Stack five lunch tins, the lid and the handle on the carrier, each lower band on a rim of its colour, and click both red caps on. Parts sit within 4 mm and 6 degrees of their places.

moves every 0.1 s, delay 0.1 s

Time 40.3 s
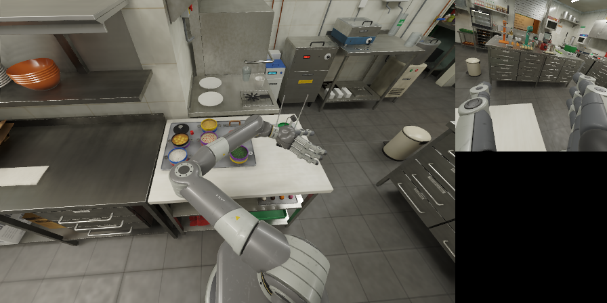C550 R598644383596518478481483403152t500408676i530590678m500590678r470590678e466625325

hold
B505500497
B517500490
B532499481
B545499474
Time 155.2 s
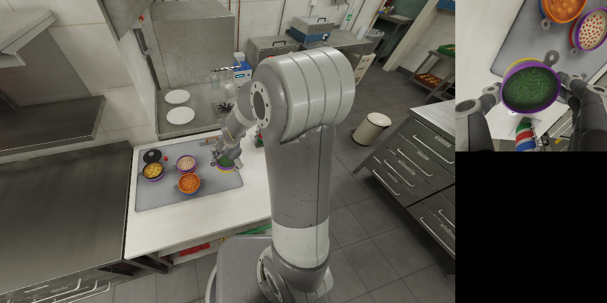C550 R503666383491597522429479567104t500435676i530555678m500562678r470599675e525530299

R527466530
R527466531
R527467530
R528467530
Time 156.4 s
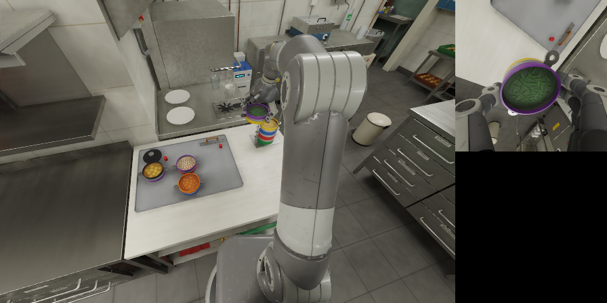C550 R541626425491597520428480567104t500435676i530555678m500562678r470598675e537537315

R534494538501499500500
R535497539
R534499539
R530499534
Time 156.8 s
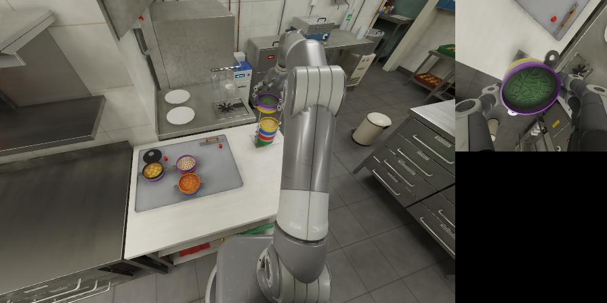C550 R556625442491598520428480566104t500435676i530555678m500562678r470598675e544551331

R524499527
R516498518
R509499510
R504499505
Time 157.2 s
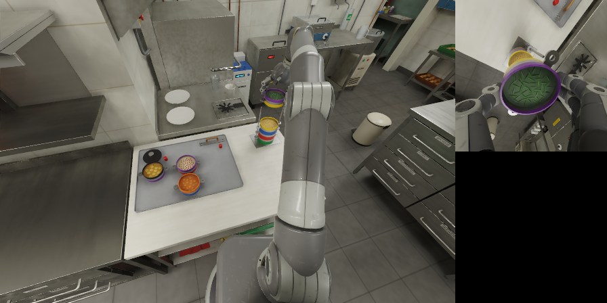C550 R564625451491597521428479566104t500435676i530555678m500562678r470598675e550562340

R502498503
hold
hold
hold
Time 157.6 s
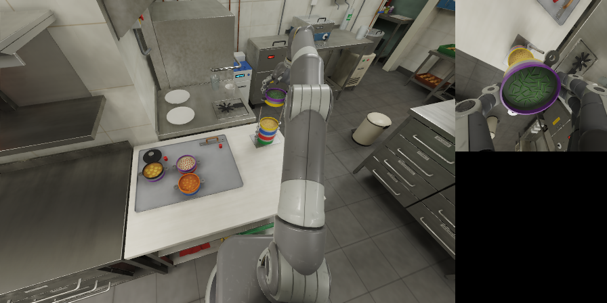C550 R564625452491597521428479566104t500435676i530555678m500562678r470598675e550563341

hold
hold
R500504499
R500510499
R499519499
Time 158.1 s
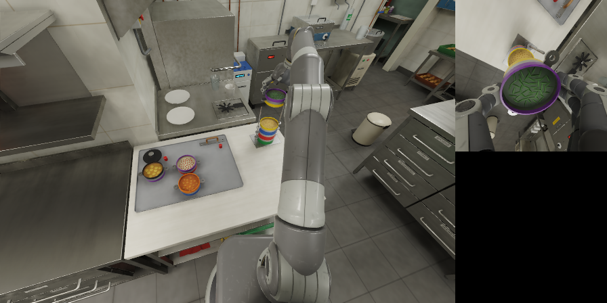C550 R564627452491597521428479566104t500435676i530555678m500562678r470598675e550563341

R500525499
R500524499
R500518499
R500513499
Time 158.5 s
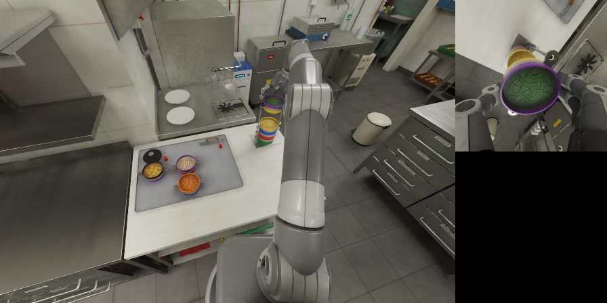C550 R564637452491597521428479566104t500435676i530555678m500562678r470598675e550563341

R500510499
R500506499
hold
hold
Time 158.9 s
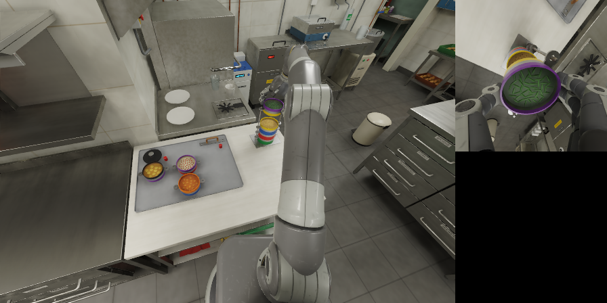C550 R564640452491597521428479566104t500435676i530555678m500562678r470598675e550563341

hold
R500499500
hold
R500502500
R500506500
R500515500
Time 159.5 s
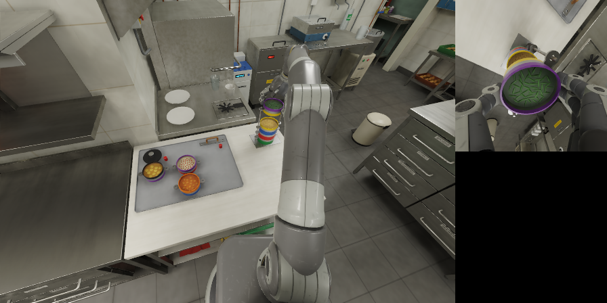C550 R564641452491597521428479566104t500435676i530555678m500562678r470598675e550564341

R500525500e496504503
R500533499
R500535500
R500531500
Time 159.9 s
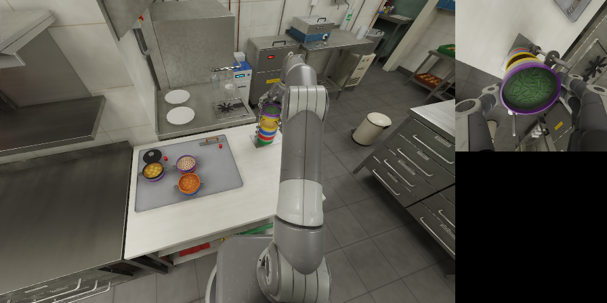C550 R564653452491597521428479566104t500435676i530555678m500562678r470598675e549567343

R500523499
R500515499
R500509499
R501505500
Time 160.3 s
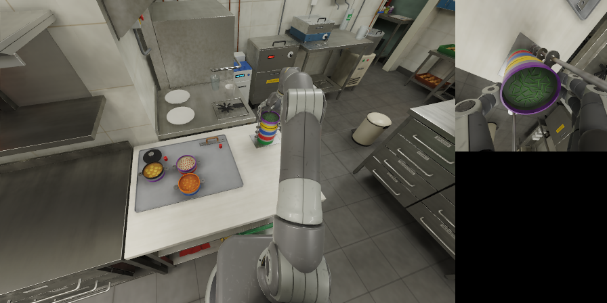C550 R564663452491597521428479566104t500435676i530555678m500562678r470598675e549569344

hold
hold
hold
Rt500518500i500486499m500485500
Rt500500501i500499500m500500501
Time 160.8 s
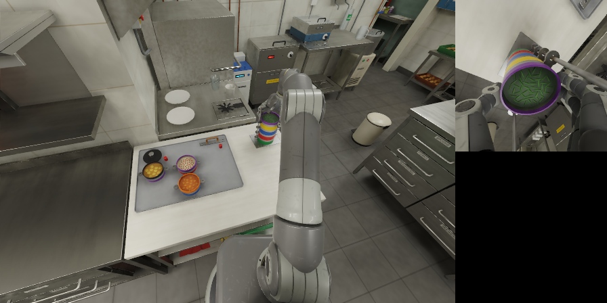C550 R564664452491597521428479566107t500433676i530556678m500563678r470598675e549569345

Rt500499500i500501500m500501500
R500499500t500498500i500503500m500503500
R500494500t500497500i500504500m500503500
R500485500t500494500i500512500m500508500r500507496
R500471500t500486500i500518500m500514500r500515491
R500460500t500490500i500515500m500510500r500520487
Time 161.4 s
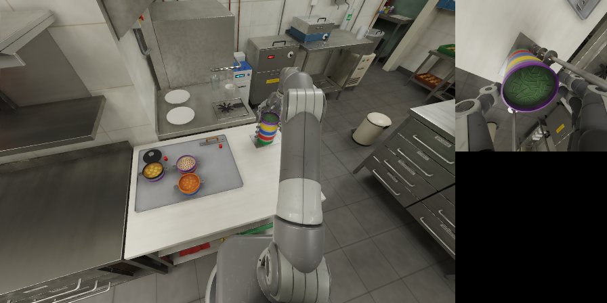C550 R564659452491597521428479566116t500430676i530564678m500568678r470601674e549567343

R500452500t500495500i500508500m500504500r500518487
R499448499r500512491
R496447498r500508494
R489452495
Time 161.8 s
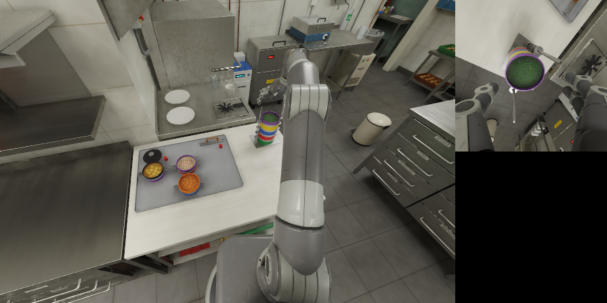C550 R564637452491597522428479566130t500422676i530575678m500575678r470621660e549562340

R473470489500501501500r500502498
R459489483501501501500
R452503480501501501500r500502498
R452511479501502502500r500503497
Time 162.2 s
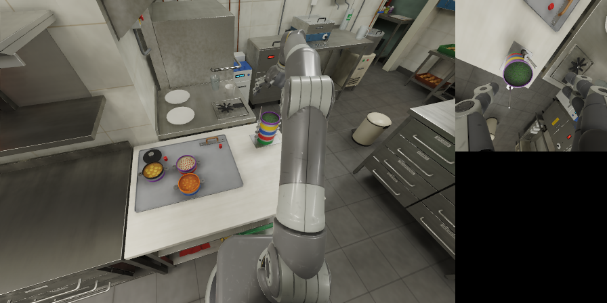C550 R550626446490597523429477566130t500422676i530575678m500575678r470622659e541551331

R454515480501502502500
R453515480501501501500
R452514480501501501500e479487482
R452514479501501502500r500504496e480489483
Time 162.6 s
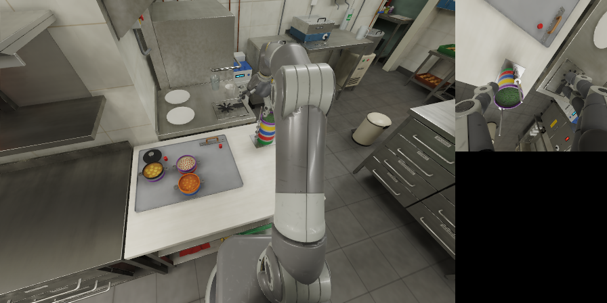C550 R529633437489596525431474568130t500422676i530575678m500575678r470622659e532543322

R453515479501501502500
R454515480501501502500
R453515480501501502500
R453514480501501501500
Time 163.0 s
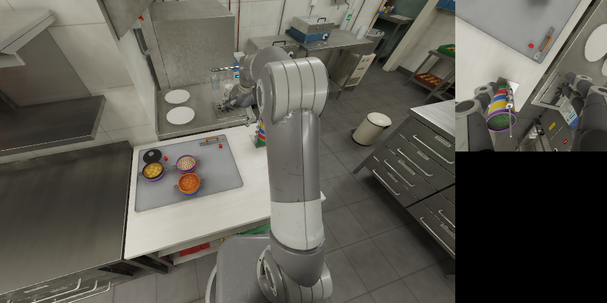C550 R508639428486595527433471569130t500422676i530575678m500575678r470622659e525539316

R453514480500502501500
R453515480
R453515480500501501500
R453514480
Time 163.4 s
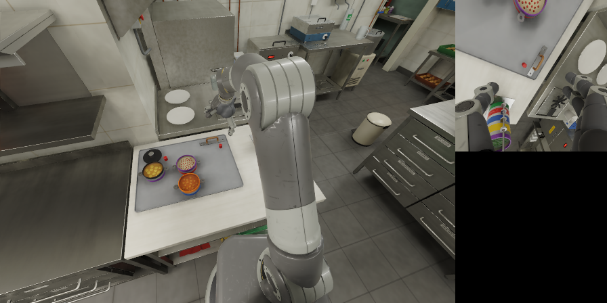C550 R486646419486595528435470570130t500422676i530575678m500575678r470622659e517538312

R453514480500501500500
R452515480500502500500
R452515480
R453515479499501500500
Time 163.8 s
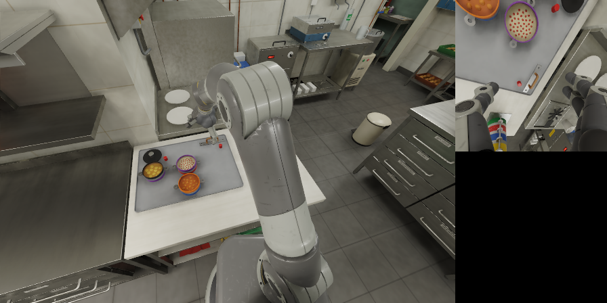C550 R465653409486595528437470572130t500422676i530575678m500575678r470622659e507540309

R454514480499501499500e471510494
R453515480499501499500e469512494
R451514480499501500500
R452514480499501500500
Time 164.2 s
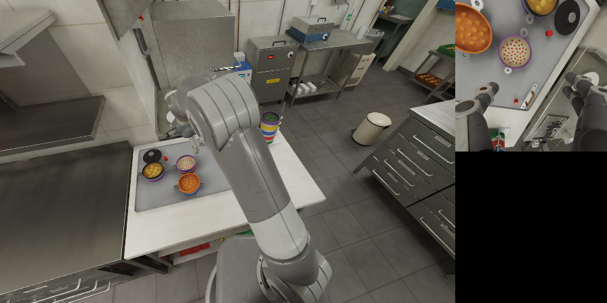C550 R444659400488596527438472573130t500422676i530575678m500575678r470622659e494546307

R453514480499501500500
R453515480499502499500
R453515481
R453516481499501500500
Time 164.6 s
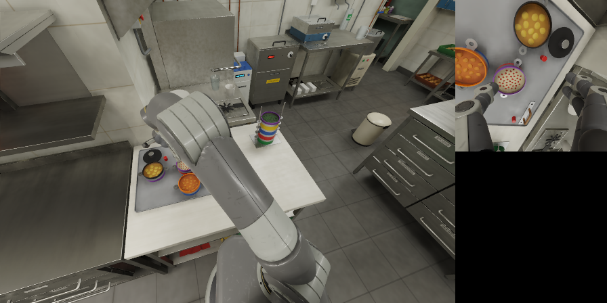C550 R423666391490596525440474576130t500422676i530575678m500575678r470622659e481554305

R455518481498501499500
R458521482498501499500
R468524486498501499500
R480524492497501499500
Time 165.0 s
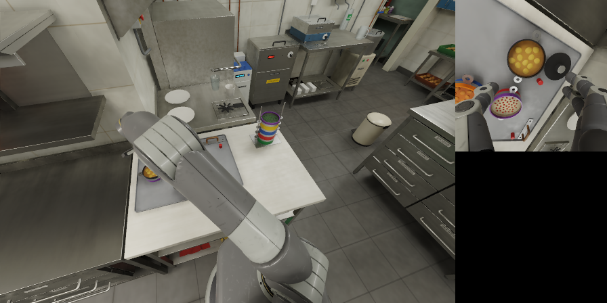C550 R403675383492597523441477577130t500422676i530575678m500575678r470622659e470566304

R491519497
R499513500
R501507500
R501503500
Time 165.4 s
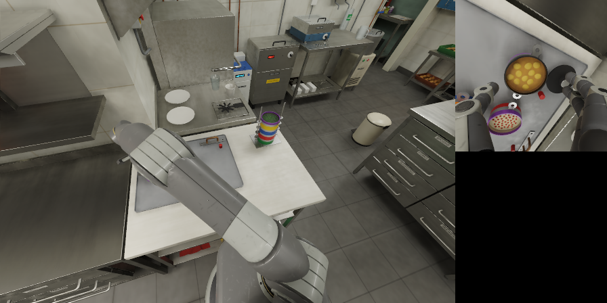C550 R400683382493598521441480578130t500422676i530575678m500575678r470622659e467571306

R500501500
hold
hold
hold
hold
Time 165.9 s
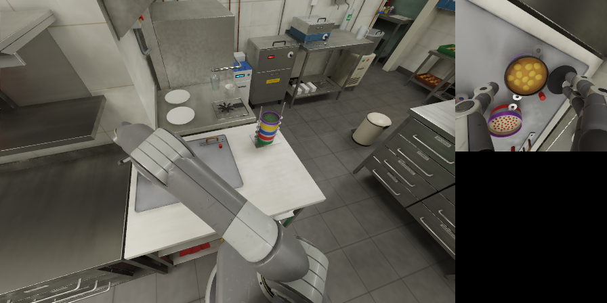C550 R400683382493598521441479578130t500422676i530575678m500575678r470622659e467571306

R501506500t500505500i500496500m500496500r500502498
R501513500
R500523500i500496500m500496500
R499529500t500503500i500496500m500496500r500503497
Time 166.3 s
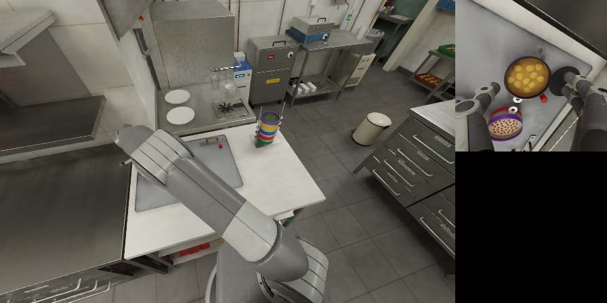C550 R400689382493598521441479578122t500426676i530572678m500572678r470621660e466574307

R500525499i500496500m500496500
R500516500t500502500i500495500m500496500
R501507499t500503500i500495500m500496500
Rt500503500i500495500m500496500
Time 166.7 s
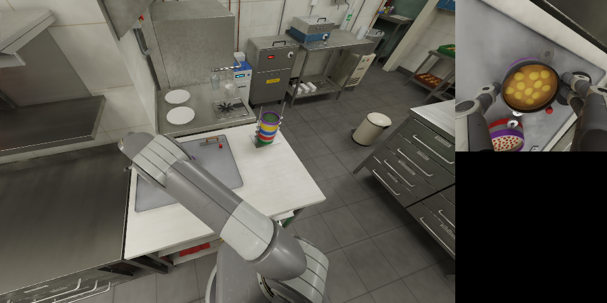C550 R400697381493598521441479578116t500429676i530567678m500567678r470620661e465578308

Rt500503500i500495500m500496500
Rt500504500i500495500m500496500
R500500500t500504500i500495500m500495500
Rt500504500i500495500m500501500
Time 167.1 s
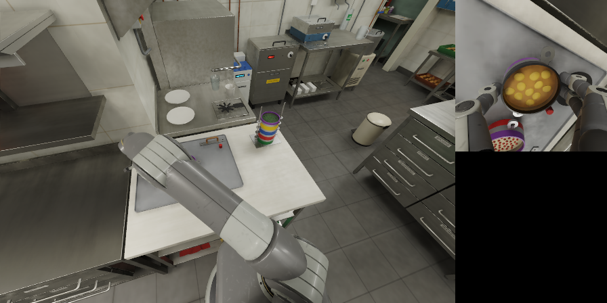C550 R400697381493598521441479578109t500432676i530560678m500564678r470620661e465578308

Rt500499500i500495500m500501500
Ri500499500
Rt500512501i500491500m500490500r500502498
Rt500526500i500482499m500480500r500499501
Rt500536498i500473498m500472499r500495504
Rr500493505
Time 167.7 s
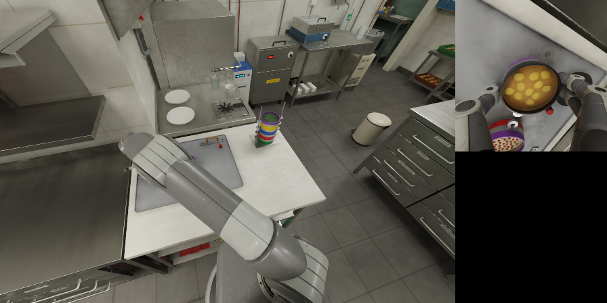C550 R400697381493598520441479578104t500435676i530558678m500562678r470617664e465578308

Rt500536496i500472497m500471498r500492506
Rr500492505
Rr500492505
hold
Rt500535497r500493504
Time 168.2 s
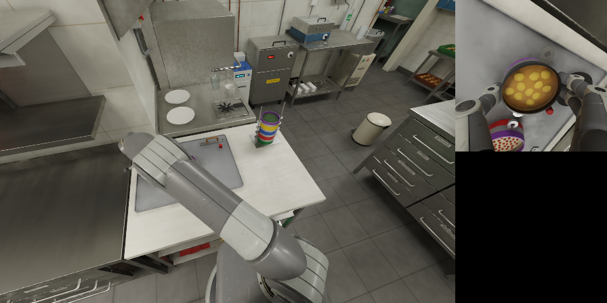C550 R400697381493598520441480578104t500435676i530557678m500562678r470607670e465578308

Rr500493504
hold
Rr500495502
R500498500
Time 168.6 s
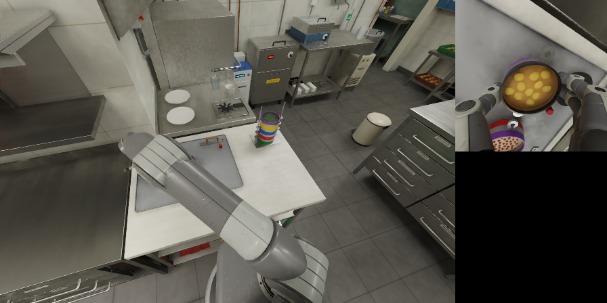C550 R400697381493598520441480578104t500435676i530557678m500562678r470600674e465578308

R500493500
R500484500r500497501
R501469500
R504457501e508478491
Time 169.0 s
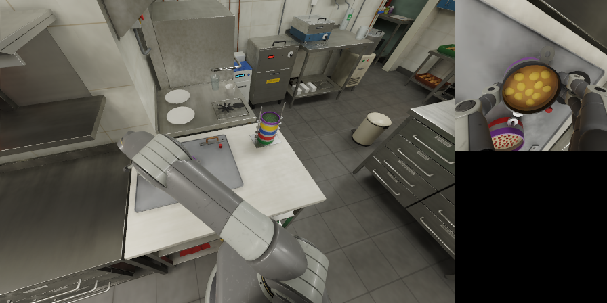C550 R400692381493598521441479578104t500435676i530557678m500562678r470596675e466574307

R513454506
R524456510
R536465515500499500500
R543473518
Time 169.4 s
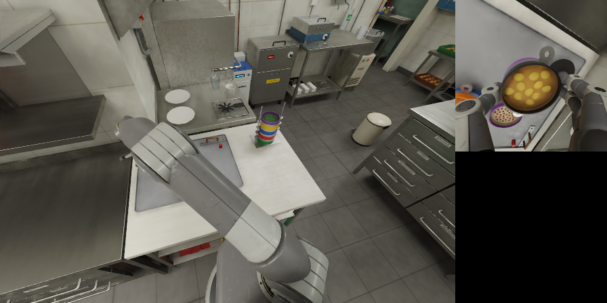C550 R407673385493597521441479578104t500435676i530557678m500562678r470595676e475561305

R546478520
R546480520
R547480519
R547480519
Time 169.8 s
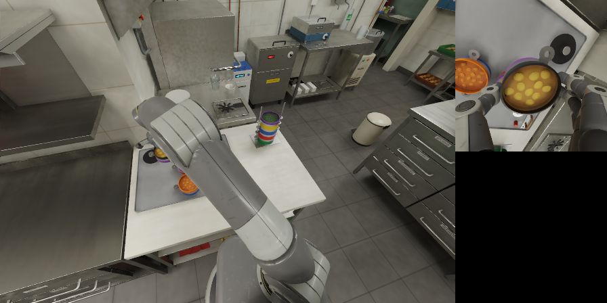C550 R427664393492597521440478577104t500435676i530557678m500562678r470595676e487551307

R547480520
R547480520
R547480520500500499500
R547480519
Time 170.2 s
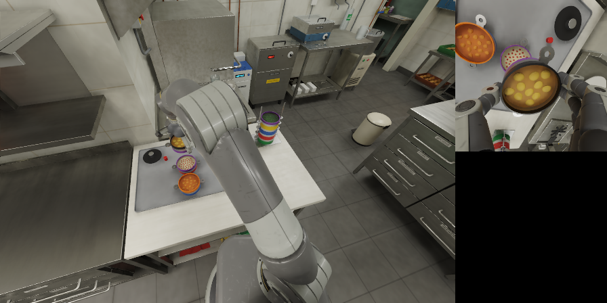C550 R448655402492597521440478577104t500435676i530557678m500562678r470595676e498545309

R546480519
R546480519
R546480519e518494504
R547480520e517495505
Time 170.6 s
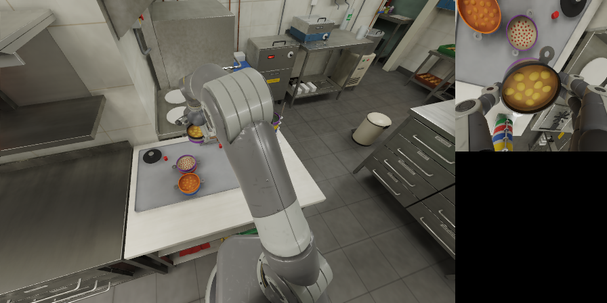C550 R469647411493597521440479577104t500435676i530557678m500562678r470595676e508541311

R547480520e518496506
R547480519500499500500e519498507
R547480519e518499507
R546480519
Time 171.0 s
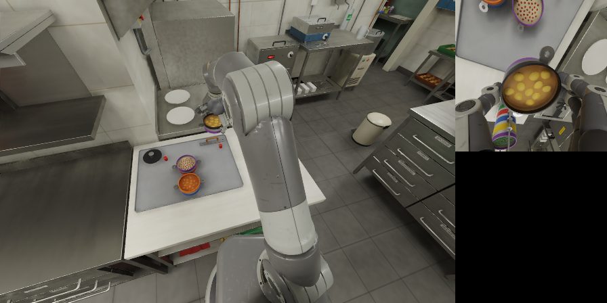C550 R490638420492597521439479577104t500435676i530557678m500562678r470595676e516540314

R546480520
R547480520
R547482520
R548484520
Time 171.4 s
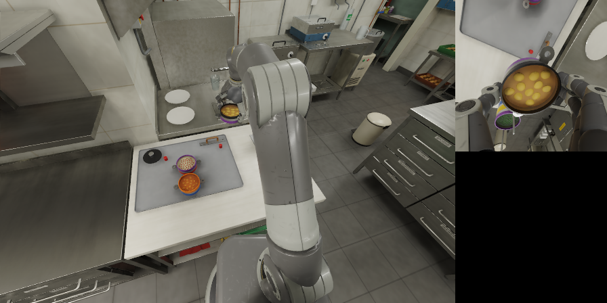C550 R511629429492597521439479577104t500435676i530557678m500562678r470595676e524542319

R548487520
R549491520500500500500
R550494520
R550497521
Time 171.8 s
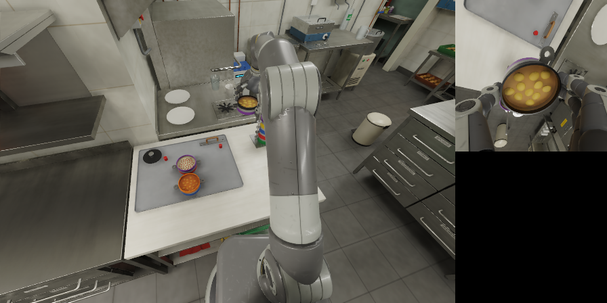C550 R533625438492598520439479577104t500435676i530557678m500562678r470595676e533547327

R549498521
R548499520
R544499518
R537500515
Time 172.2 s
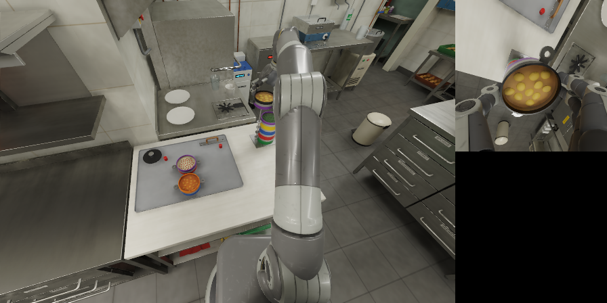C550 R554624447492598520439479577104t500435676i530557678m500562678r470595676e543558337

R524499510
R513499506
R506498503
R503499501
